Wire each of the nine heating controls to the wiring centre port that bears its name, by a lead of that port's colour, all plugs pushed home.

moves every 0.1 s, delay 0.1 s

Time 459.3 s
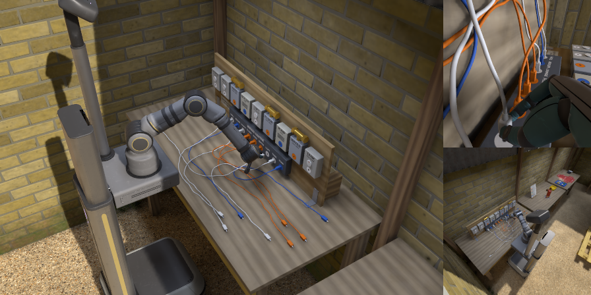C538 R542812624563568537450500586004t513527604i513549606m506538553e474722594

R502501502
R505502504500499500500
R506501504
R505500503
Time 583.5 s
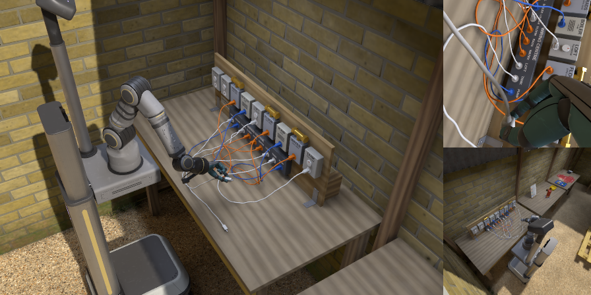C538 R504786567573565479527500596004t512526604i513548606m506537553e422693575

R499475557500489500500
R495484560500489500500
R493491561500490500500
R491496563500490501500
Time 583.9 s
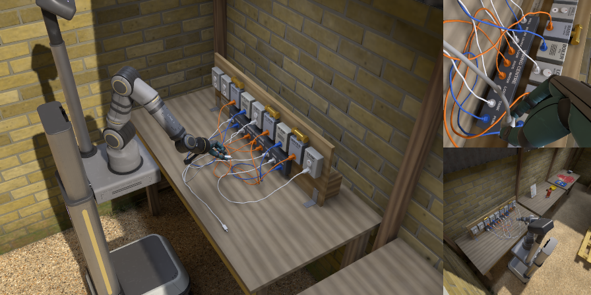C538 R503779586575565488515501599004t512526604i513548606m506537553e415689581

R490499563501490501500
R490500563501490501500
R490500563501490500500
R490500563500490500500
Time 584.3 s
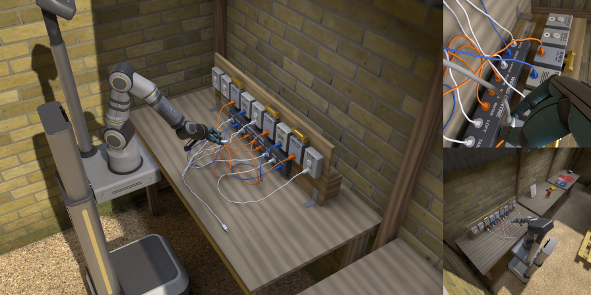C538 R498778613576565499501500600004t512526604i513548606m506537553e411688587

R489500562500490500500
R489500562500490500500
R489500563500490500500
R490500563500490501500
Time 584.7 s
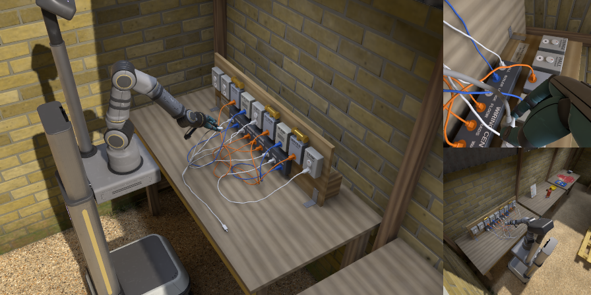C538 R493778637575565508489501599004t512526604i513548606m506537553e412688590

R490500563500490501500
R490499562501490500500e518506508
R490499562501491500500e521507509
R490499562501491500500
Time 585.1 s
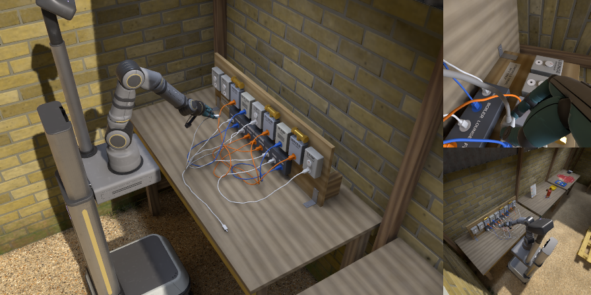C538 R489778661573566517476501597004t512526604i513548606m506537553e419690594

R490500563500490501500
R490500562500490500500
R492501561500490500500
R498503558501491500500
